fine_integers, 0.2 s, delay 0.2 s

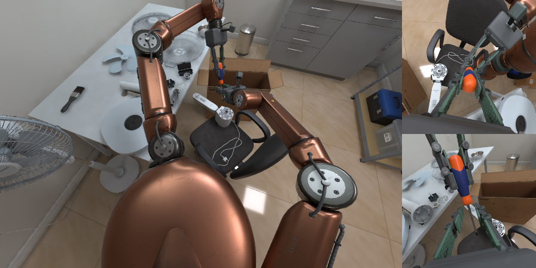R 486 509 948, 10 82 -56, 99 -12 0, 34. L 493 560 1015, -6 -55 -83, -94 -25 23, 27. Camera 146 57 1517, 18 39 -90, 90 -43 0
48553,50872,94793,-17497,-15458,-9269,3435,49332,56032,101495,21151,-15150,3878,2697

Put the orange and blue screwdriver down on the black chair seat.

48584,51121,94585,-17580,-15388,-9315,37,49319,56030,101548,21145,-15146,3878,0
